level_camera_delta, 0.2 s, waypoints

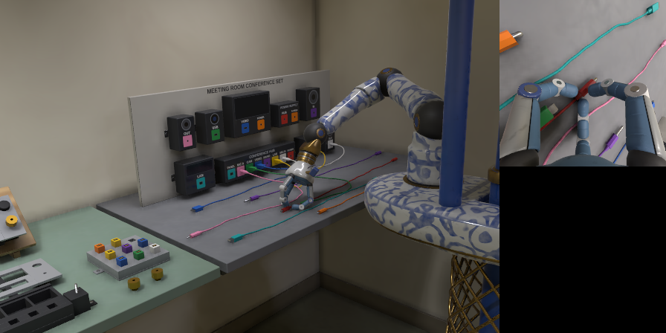R 92 518 1409, -40 80 -44, -91 -30 29, 18, tips 0 -17 132, 15 9 133, -15 9 133. Base. Camera 526, -1 26 97, 100 5 0

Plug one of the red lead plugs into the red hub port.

R500500500500500500501t500499501i500500500m500500500 B500500500
